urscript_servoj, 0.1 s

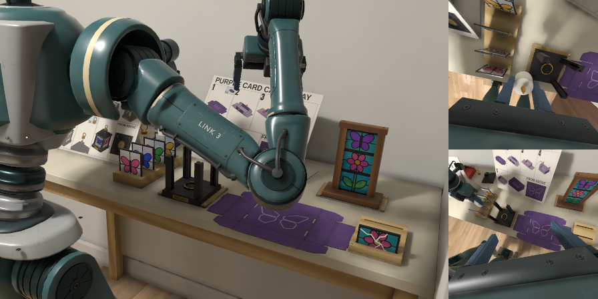R joints -8 63 58 132 -80 104 2, 318 -373 1166, 56 31 -77, 48 -88 -1, 110. L joints 79 7 -80 89 -101 99 80, 427 -39 984, -1 1 -100, 1 -100 -1, 36. Torso joints 435. Base. Camera -538 -705 1352, 84 41 -35, 46 -89 5
servoj([-0.1401, 1.0922, 1.0152, 2.3082, -1.3957, 1.8144, 0.0302]) # right
rq_move(0) # right
servoj([1.3718, 0.1240, -1.3918, 1.5454, -1.7704, 1.7259, 1.3966]) # left
rq_move(172) # left
set_torso([0.435])
set_base([0.000, 0.000, 0.0000])

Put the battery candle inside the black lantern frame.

servoj([-0.1399, 1.0913, 1.0153, 2.3082, -1.3953, 1.8142, 0.0295]) # right
servoj([1.3840, -0.0366, -1.4092, 1.3699, -1.7903, 1.6993, 1.3840]) # left
rq_move(255) # left
set_base([0.000, 0.000, -0.0001])
